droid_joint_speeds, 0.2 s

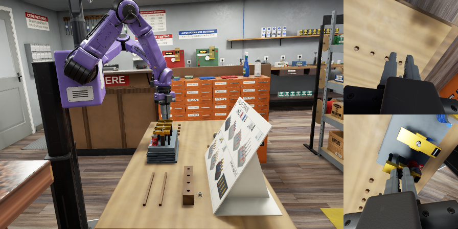R joints 143 1 24 116 -18 -38 121, 423 -111 161, 0 0 -100, -93 -36 0, 9. L joints 130 43 43 119 -51 -74 -104, 434 183 196, 0 0 -100, 7 100 0, 17. Torso joints 827. Base. Camera 231 -1293 474, 18 95 -25, 98 -20 -5

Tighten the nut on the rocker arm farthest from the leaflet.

[-0.10, -0.04, -0.03, -0.05, -0.02, 0.07, -0.02, 1.00, -0.02, -0.01, 0.01, -0.03, 0.01, 0.00, -0.02, 0.82, -0.001, 0.000, 0.000, 0.00]
